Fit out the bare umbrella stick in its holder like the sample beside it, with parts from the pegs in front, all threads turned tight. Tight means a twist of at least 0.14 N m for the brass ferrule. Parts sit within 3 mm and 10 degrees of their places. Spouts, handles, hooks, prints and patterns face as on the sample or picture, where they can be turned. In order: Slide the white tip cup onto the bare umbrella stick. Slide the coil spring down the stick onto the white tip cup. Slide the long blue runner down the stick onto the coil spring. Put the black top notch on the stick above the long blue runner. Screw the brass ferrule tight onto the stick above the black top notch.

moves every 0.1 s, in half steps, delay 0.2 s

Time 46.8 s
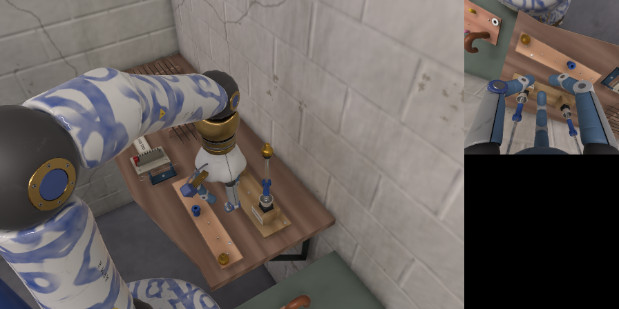C545 R482649364499600501450499587028t500478646i519511647m481511646e450552299

R494544437499456498500
R494530454500472500500
R496518474498486501500
R499510490498494499500
R501504498
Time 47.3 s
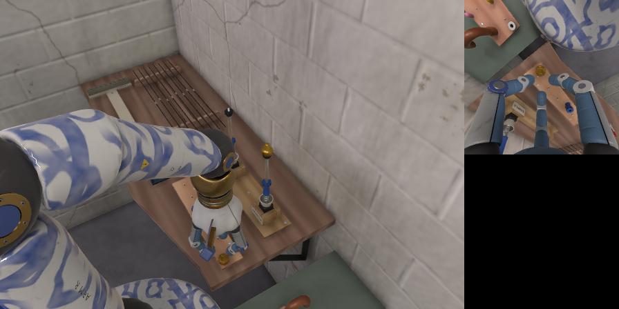C545 R481661347499600500419499559028t500478646i519511647m481511646e444552292

R500502500500500500500
hold
R500500500
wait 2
R501516498
R503532497
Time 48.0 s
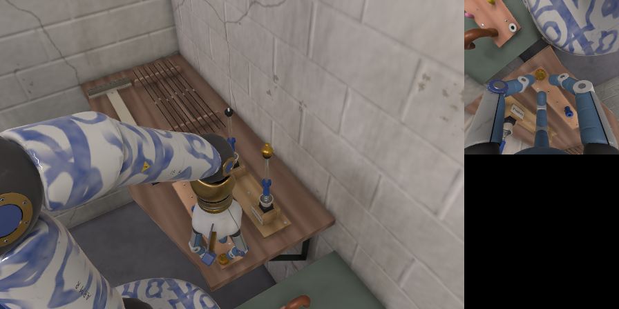C545 R481662347500600500419500558028t500478646i519511647m481511646e445552292

R503530497
R502516499
R500508500
hold
hold
